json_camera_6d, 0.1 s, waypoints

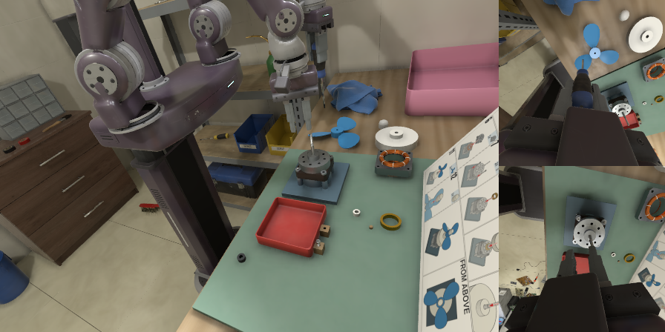R 118 -97 619, 25 78 57, 96 -12 -25, 24. L 197 -315 771, 23 79 57, 40 46 -80, 29. Base. Camera 497, -24 -79 -57
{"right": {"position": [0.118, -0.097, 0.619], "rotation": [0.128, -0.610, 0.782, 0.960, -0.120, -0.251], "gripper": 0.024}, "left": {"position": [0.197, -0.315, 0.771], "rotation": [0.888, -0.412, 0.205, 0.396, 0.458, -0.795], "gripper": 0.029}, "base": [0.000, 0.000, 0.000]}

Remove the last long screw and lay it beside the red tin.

{"right": {"position": [0.125, -0.096, 0.658], "rotation": [-0.143, -0.559, 0.817, 0.960, -0.280, -0.023], "gripper": 0.024}, "left": {"position": [0.197, -0.315, 0.770], "rotation": [0.891, -0.407, 0.202, 0.393, 0.465, -0.793], "gripper": 0.000}, "base": [0.000, 0.000, 0.000]}
